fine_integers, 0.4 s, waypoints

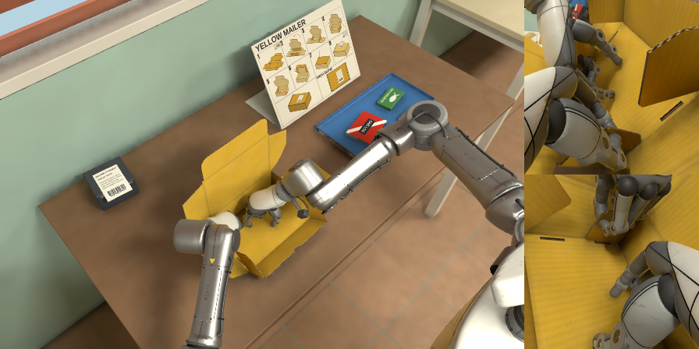R 658 12 799, 0 0 -100, 71 70 0, 31, tips 13 19 134, 16 85 135, 7 47 80, -11 43 72. L 685 131 824, 27 -1 -96, 2 100 0, 0, tips 18 -43 122, 20 -56 123, 7 -47 70, -11 -45 62. Base. Camera 187 486 1901, 43 -43 -79, -71 -70 0
65812,1163,79859,12080,28985,41,3079,1341,1908,13402,1553,8505,13530,687,4709,8026,-1089,4342,7152,68520,13074,82435,318,28665,-55,0,1840,-4279,12201,1956,-5626,12350,745,-4738,6967,-1052,-4466,6164,0,0,0

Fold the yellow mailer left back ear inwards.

65680,921,78820,11998,29080,-86,2863,1347,1845,13404,1759,7887,13525,684,4718,8026,-1088,4347,7091,68456,12975,82216,339,28791,-53,0,2141,-6589,11001,2458,-3581,10977,743,-4838,6756,-1153,-4686,6023,-1,65,-9
